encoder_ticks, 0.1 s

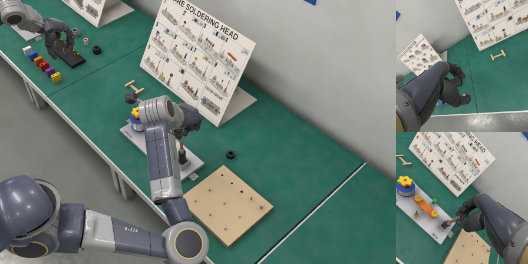R joints 38 73 -67 100 52 -83 39, 544 -109 161, 3 6 -100, 97 24 4, 2, tips 15 37 125, 25 56 126, 6 54 126, -10 43 56, -22 42 51. L joints 84 102 -84 103 81 -64 39, 481 399 193, 0 -1 -100, -97 -26 1, 48, tips 15 -15 124, 24 -78 125, 6 -78 125, -10 -40 66, -21 -39 60. Torso joints 508. Base. Camera 11 -756 1097, 45 49 -74, 73 -68 0
2476,2873,1288,3191,2637,1107,2491,2,15,37,125,25,56,126,6,54,126,-10,43,56,-22,42,51,3005,3207,1097,3219,2968,1324,2496,48,15,-15,124,24,-78,125,6,-78,125,-10,-40,66,-21,-39,60,508,0,0,2048

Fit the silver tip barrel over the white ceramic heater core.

2478,2865,1282,3192,2629,1114,2490,0,18,45,122,22,47,123,6,54,126,-10,43,56,-22,42,51,3005,3207,1097,3219,2967,1324,2497,49,15,-15,124,24,-78,125,6,-78,125,-10,-40,66,-21,-39,60,508,0,0,2048
